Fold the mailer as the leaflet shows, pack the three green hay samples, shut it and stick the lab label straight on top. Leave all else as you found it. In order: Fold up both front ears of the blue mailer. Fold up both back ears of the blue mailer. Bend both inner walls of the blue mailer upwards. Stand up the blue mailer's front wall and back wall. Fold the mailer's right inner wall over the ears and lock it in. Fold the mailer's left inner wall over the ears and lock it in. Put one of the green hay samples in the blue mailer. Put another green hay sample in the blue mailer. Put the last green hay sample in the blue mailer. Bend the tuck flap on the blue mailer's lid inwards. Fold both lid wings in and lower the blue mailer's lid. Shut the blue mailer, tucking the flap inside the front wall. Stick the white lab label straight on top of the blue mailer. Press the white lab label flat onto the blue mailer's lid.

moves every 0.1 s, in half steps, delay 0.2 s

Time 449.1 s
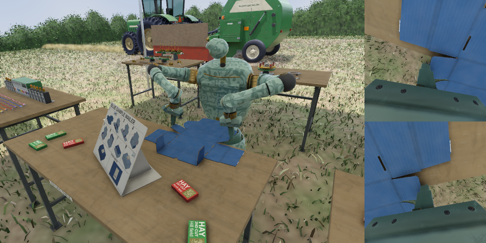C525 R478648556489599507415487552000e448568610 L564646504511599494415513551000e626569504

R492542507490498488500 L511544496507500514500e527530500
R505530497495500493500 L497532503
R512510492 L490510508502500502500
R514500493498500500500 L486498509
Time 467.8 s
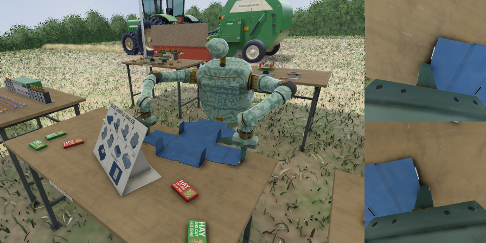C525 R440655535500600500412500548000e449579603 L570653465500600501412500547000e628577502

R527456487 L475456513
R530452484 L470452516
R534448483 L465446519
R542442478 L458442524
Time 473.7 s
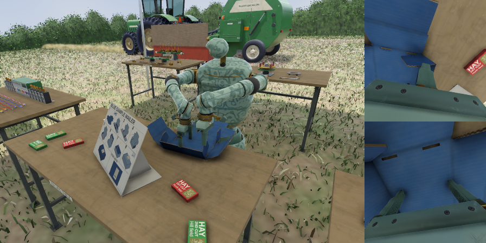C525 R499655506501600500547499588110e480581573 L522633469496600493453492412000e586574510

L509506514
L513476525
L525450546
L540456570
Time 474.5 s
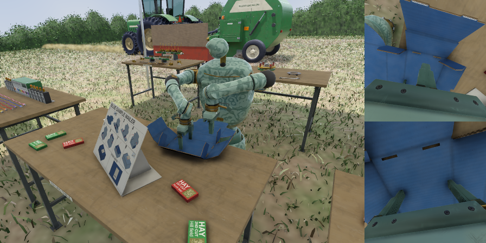C525 R499655506501600500547499588110e480581573 L534628490500600499453499412000e604564507

L554502591
L552508589
L547516578e529498498
L529538547
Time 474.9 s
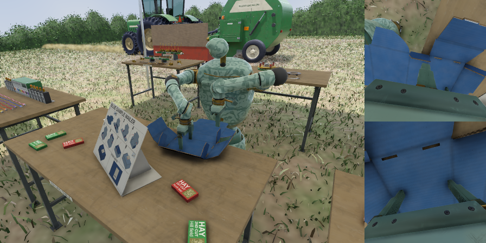C525 R499655506501600500547499588110e480581573 L546628510499600499453499412000e617562506

L509552516
L500540500
hold
L498502498502500500500
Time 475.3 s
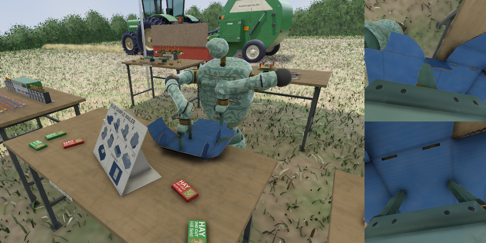C525 R499655506501600500547499588110e480581573 L552635521500600499453499412000e620564505

hold
hold
L495504493
L493504486500498498500
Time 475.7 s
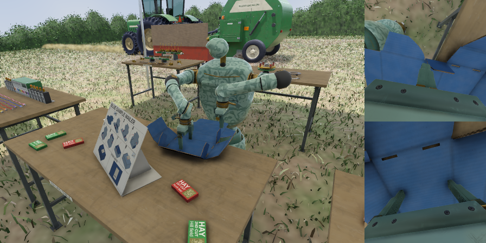C525 R499655506501600500547499588110e480581573 L552637521500600500453500412000e620565505

L490498481502498498500
L488488479504500499500
L484486472504500499500
L478486469502500498500
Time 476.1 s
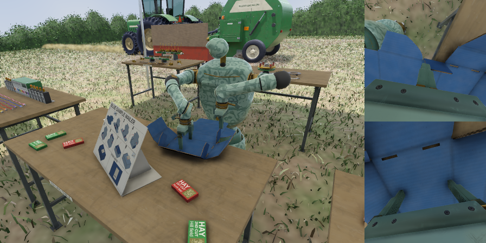C525 R499655506501600500547499588110e480581573 L551637519501600501454501411000e619566504

L475488466502500498500
L475492464504500499500
L474498462504500499500
L474502460502500498500
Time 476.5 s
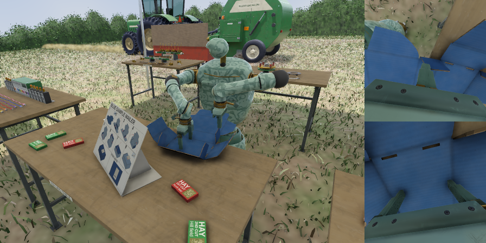C525 R499655506501600500548499588109e480582573 L547633514503600505454505411000e616565505

L476508460503500497500
L478514460505500497500
L478520460504500499500
R502508500 L481524465504500499500
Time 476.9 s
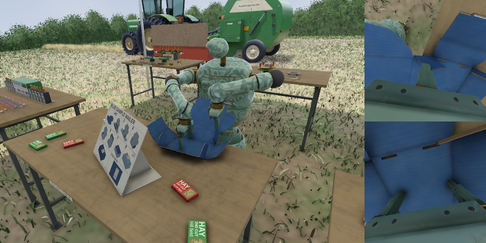C525 R499655506501600500548499588109e480582573 L542631506505600508454509412000e611565505

R502474500 L491524477
R502432498 L497522493500500498500
R503400497
R502398498500498502495
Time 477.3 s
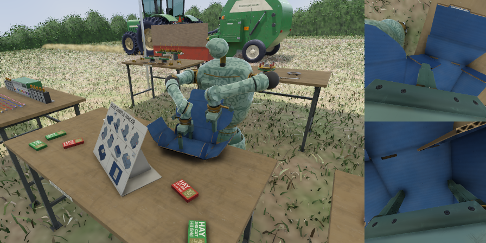C525 R499654506501600501548499588110e480580574 L538632499505599511453512412000e606566506

R493410496500492502500
R481426494498480502477
R469450491495458503500
R461472490495440505482
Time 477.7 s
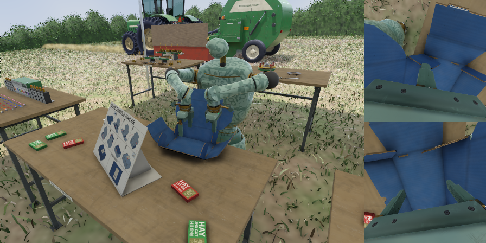C525 R499633506500600500545500589105e481569575 L538632499505599510454511412000e606566506

R455486490493432505500
R451492489493430505481
R451494489493428505500
R451494489493428505481 L504520501
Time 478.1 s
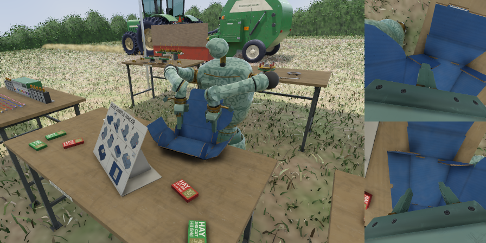C525 R491625504498600494507506600067e478565578 L538632499505599510454511412000e606566506

R451492489491430504500 L500524492505500497500
R452492487491430504481 L494528482
R452492487492428507500 L492532480505500495500
R454496488492430507489 L492534480505500495500
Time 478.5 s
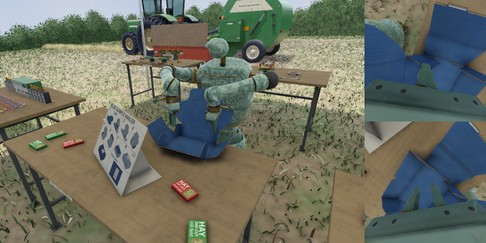C525 R481623502500599487456512589029e474566581 L538632498505599511454512412000e605566506

R459514491493442505500 L494536482505500495500
R469530493495454503500 L493536484505500497500
R482524496498474502500 L498532491505500497500
hold
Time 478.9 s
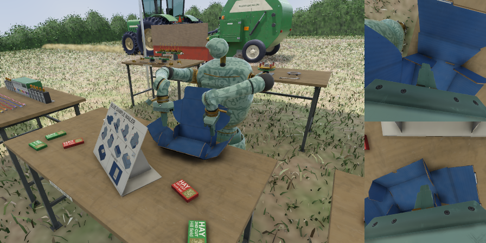C525 R471624500504598482419514557000e471568582 L535634493507599513454515412000e600569506

hold
hold
hold
hold
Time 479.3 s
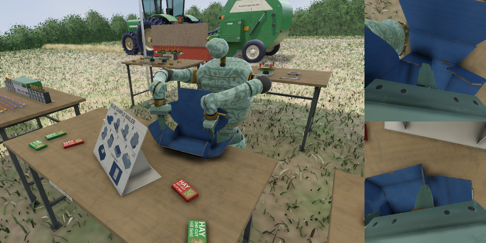C525 R468627499506598481413514547000e470571582 L535637492508598515454517413000e598571506

R508516502502498502500
R515530505503498505500
R519530516505498503500
R521522527506498499500
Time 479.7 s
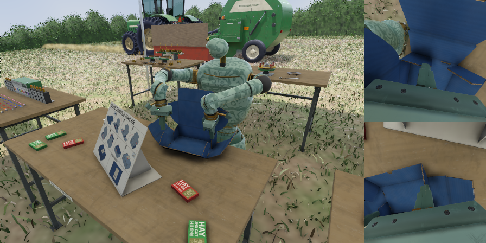C525 R469629499505598482412513546000e470571582 L535637492508598515454517413000e598571506

R523518536507500497500
R525518538509500496500
R525520538509500496500
R523522536509498496500
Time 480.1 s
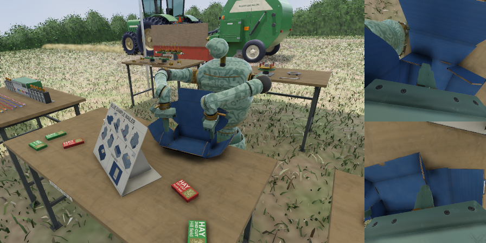C525 R473633504505599486412511546000e467571584 L535637492508598515454517413000e598571506

R521528535509498496500
R520530531509498496500
R512528519505500495500
R507524508503500497500
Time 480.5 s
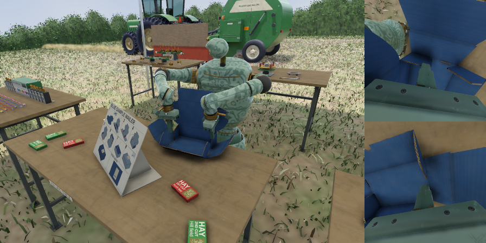C525 R479639513508599493412510546000e464572587 L535637492508598515454517413000e598571506

R502516502
hold
hold
R500470500
R497430495500500502500
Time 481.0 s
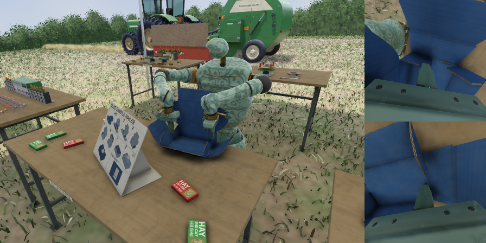C525 R480641515510599495412511546000e463573588 L535637492508599515454517413000e598571506

R481424465490502506500
R462452439484502509500
R457486431484502509500
R464510441488502508500
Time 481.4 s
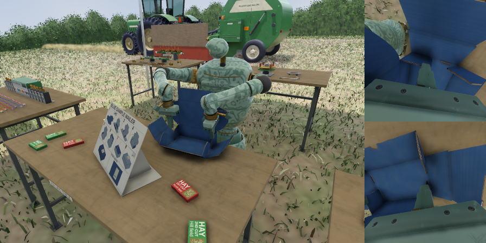C525 R478631512508599492412511546000e464568587 L535637492508598515454517413000e598571506

R479520465493502505500
R492518488
R498510498498500502500
R500508500
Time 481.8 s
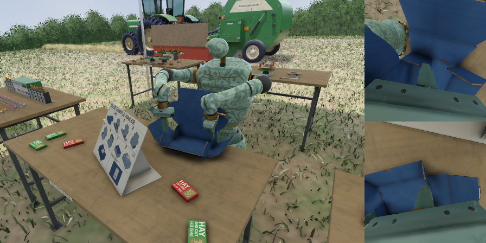C525 R471631500503599484412511547000e470572582 L535637492508598516455518413000e598571506

hold
hold
hold
hold
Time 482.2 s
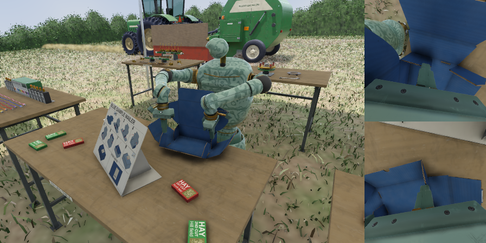C525 R471632500503598483412510547000e470573582 L535637492508598516454518413000e598571506

hold
R500488500
R498478498
R488484479495500503500
R477498462490500506500
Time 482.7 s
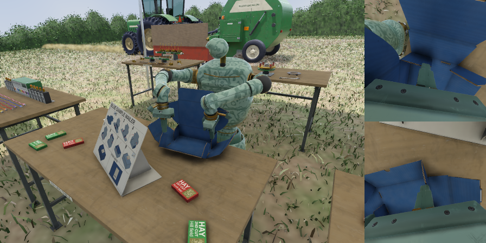C525 R471631500503598483412511547000e470572582 L535637492508598516454518413000e598571506

R484512470
R495518493
R508514512500500498500
R513514523505500497500
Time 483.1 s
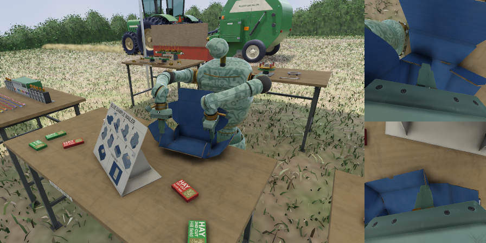C525 R468631494500598479412510546000e474574578 L535637492508598516454518413000e598571506

R518518529507500495500
R522520531509500496500
R521524533509498496500
R521526535509498496500
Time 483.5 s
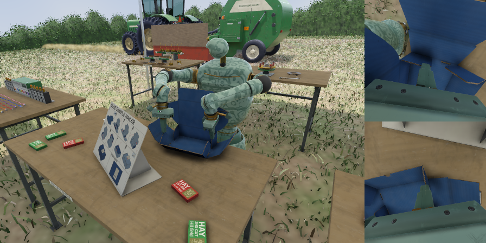C525 R470631500502598481412511547000e470573581 L535637492508599515454517413000e598571506

R521528535509500496500
R521528533509500496500
R522526531507498495500
R521528533509498496500
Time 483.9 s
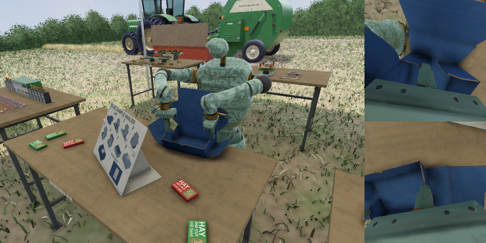C525 R475635507505599487412510547000e466572585 L535637492508598515454517413000e598571506

R520532531509498496500
R518532529509500496500
R510530519507500495500
R506532511
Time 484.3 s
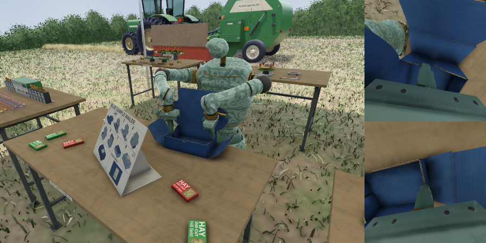C525 R479639513508599492412510546000e463572587 L535637492508598515454517413000e598571506

R503532507
hold
hold
R504518509
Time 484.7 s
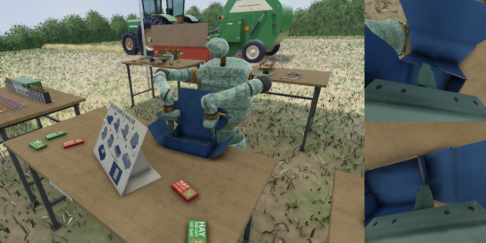C525 R480640514509599493412511547000e462573588 L535637492508599515454517413000e598571506

R504508509
R506508510
R504508509
R503512507
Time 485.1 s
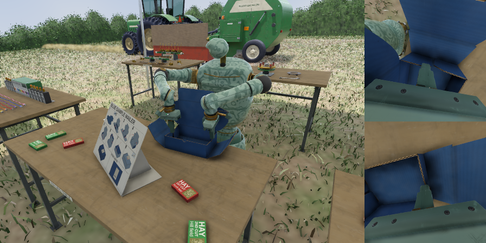C525 R480640515509599494412510547000e462573588 L535637492508598516454518413000e598571506

R503516505
R501516504
hold
R501516504
hold
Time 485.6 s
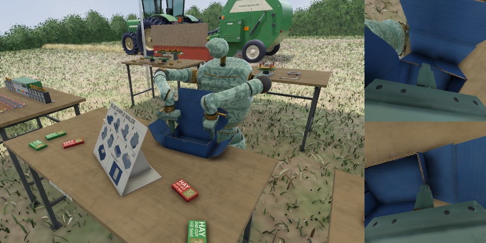C525 R481640515509599494412511547000e462573588 L535637492508598515454517413000e598571506

L500502500
L500472490500504500500
L500440480500512502510
L505442478499536506500
L512466484498560508509
L517484485496572507500
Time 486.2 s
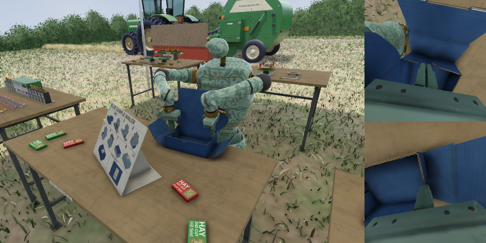C525 R481640515509599495412511547000e462573588 L535631490508599515451517415010e597568507

L521488486496574507509
L521488486498574508500
L521488486498576510509
L521488486498576510500
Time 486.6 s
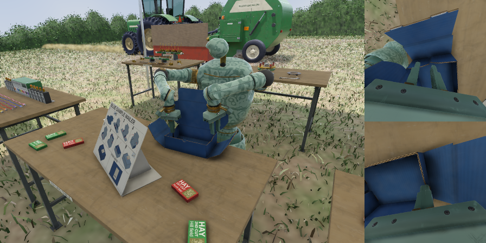C525 R481640515509599495412511547000e462573588 L538626487508599509416512448028e601564508

L521488486498574510509
L521490486498574508500
L524490485498572508504
L535490479498558508500
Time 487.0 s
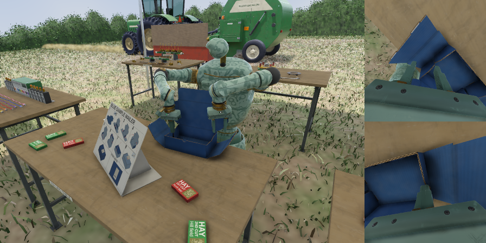C525 R481640515509599495412511547000e462573588 L543624484505600503400505494046e608561507

L551490472499542506500
L570494462500522502500
L583500455500508500500
L590508452e565502504
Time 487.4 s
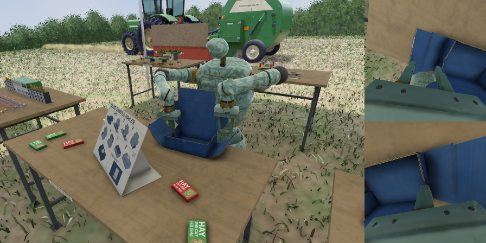C525 R481640515509599495412511547000e462573588 L549621480500600500408500540050e618560506

L583516457
L551538472
L519558490
L500568500
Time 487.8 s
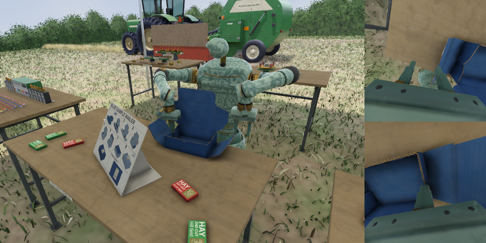C525 R481640515509599495412511547000e462573588 L569622470499600500412499547050e631561507

L493564505
L493540503
L496514501
hold
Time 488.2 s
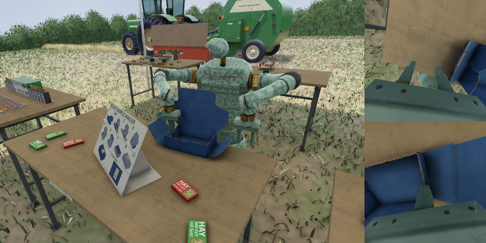C525 R481640515509599495412511547000e462573588 L571636469500600500411500546050e632568505

hold
L484498509
L468494518
L458482522
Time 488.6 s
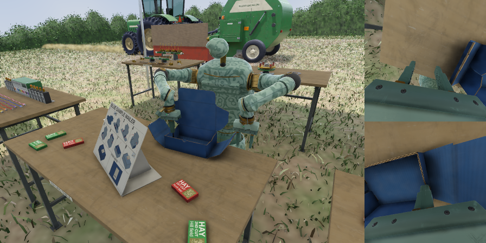C525 R481640515509599495412511547000e462573588 L571637469500600500411500546050e632569505

L458472522
L452468524
L447470527
L440474530
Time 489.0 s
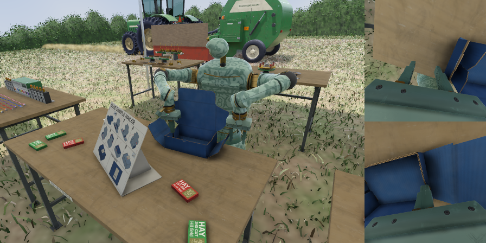C525 R481640515509599495412511547000e462573588 L562633474500600500411500546050e627567504

L436478533
L431484536
L431490536
L433500535
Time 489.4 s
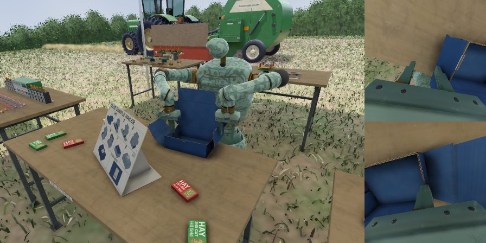C525 R481640515509599495412511547000e462573588 L549628481500600500411500546050e617564505

L438510534
L449526528
L462538523
L480548518505500495500
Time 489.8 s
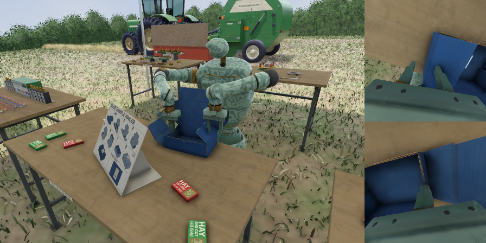C525 R481640515509599495412511547000e462573588 L537628487500600500411500546049e605564506

L496554520512500490500
L507554524521500486500
L515550526526500483497
L521546527529500482500
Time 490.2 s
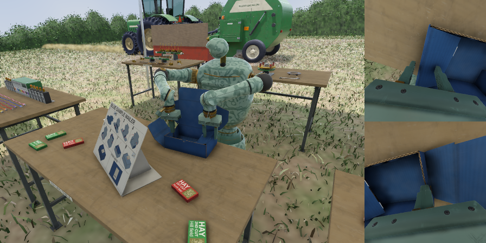C525 R481640515510599495412511547000e462573588 L532638492505600506411502546050e599569507

L522542529531500480491
L523538527530500482500
L522534521526500485487
L518520512516500491500
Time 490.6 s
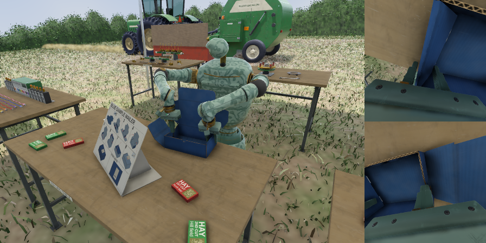C525 R481640516510599495412511547000e462573588 L536647498517595527411503546038e593576507

L514512501507500497486
L513506495
L511504496500500500491
L511504494500500500492
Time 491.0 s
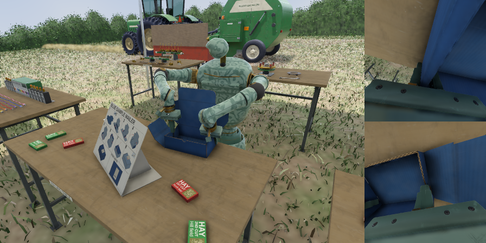C525 R481640516510599495412511547000e462573588 L538650500520591537411501546017e591581507

L511502494500500500493
L510502494500502498494
L507502495500502498495
L503500497500500498495
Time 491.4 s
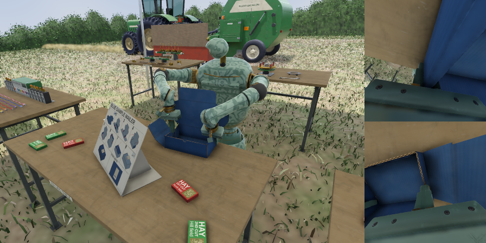C525 R481640516509599495412511547000e462573588 L540650499518591537411499546010e593581506

L502500498500500498495
hold
hold
hold
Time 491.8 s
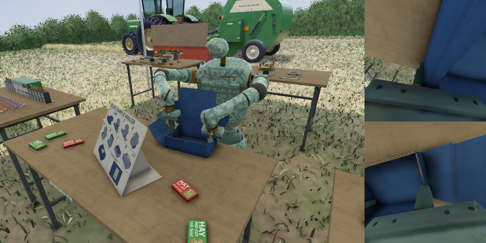C525 R481640516509599495412511547000e462573588 L540650499519591537411500546009e593581506

hold
hold
R500510502 L502502500500502498507
R500506502 L500504502
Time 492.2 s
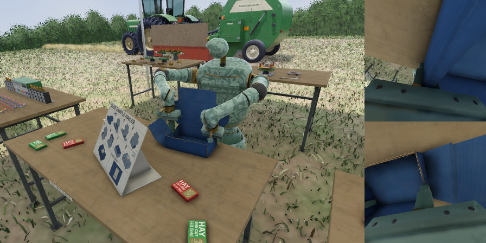C525 R481640516509599495412511547000e462573588 L540650499519591537411500546009e593581506

R500504502 L500508502498502498500
L502512502
R500504502500500500500 L503518505499500496500
L503524505499500496507
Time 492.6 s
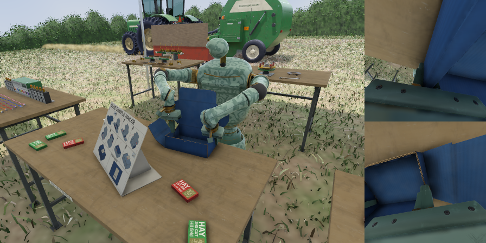C525 R481640516509599495412510547000e462573588 L540650499519591537411500546009e593581506

L505528507499502496500
L505532507
L506534510
L506534511504502493507
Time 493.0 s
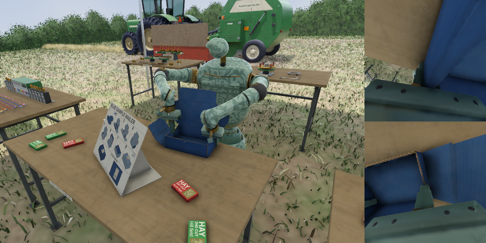C525 R481640516509599495412511547000e462573588 L540651499519592536411501545010e593581506

hold
hold
R495462503 L506526511506500493490
R486424507502500500536 L506520511
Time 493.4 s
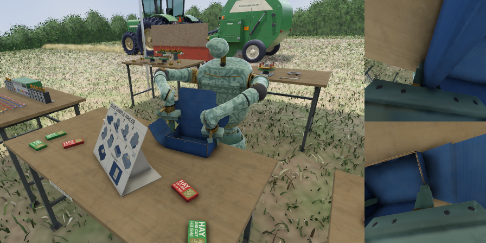C525 R481640516509599495412511547000e462573589 L540652499519592534411501546010e593581506

R459418520505498507500 L508516512
R432438532507498514538 L506514511
R415460541507498514500 L506512511
R410474546506498510500
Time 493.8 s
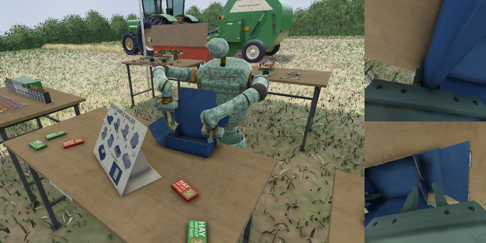C525 R475627519506600497412507546048e462566591 L540652499519592534411501545009e594581506

R408488548
R410498548
R413510545
R422520540e477506530
